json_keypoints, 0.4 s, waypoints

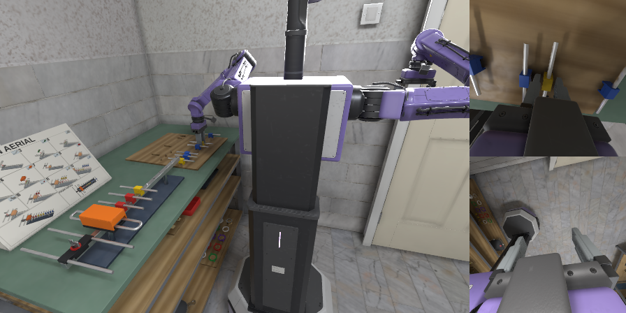R 322 -442 1066, 0 0 -100, 0 -100 0, 94. L 340 507 817, 0 0 -100, 100 -6 0, 30. Base. Camera -732 -41 1315, 85 28 -45, 28 -96 -5
{"right": {"points": [321.7, -442.1, 1186.4, 321.9, -385.1, 1066.4, 322.0, -499.1, 1066.4]}, "left": {"points": [340.5, 506.5, 937.5, 365.4, 505.5, 817.4, 315.4, 508.4, 817.5]}, "base": [0.0, 0.0, 0.000]}

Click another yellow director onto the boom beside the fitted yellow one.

{"right": {"points": [321.6, -441.9, 1186.5, 321.8, -385.0, 1066.4, 321.9, -499.0, 1066.5]}, "left": {"points": [340.6, 506.5, 936.2, 350.5, 506.4, 816.2, 330.5, 507.5, 816.2]}}
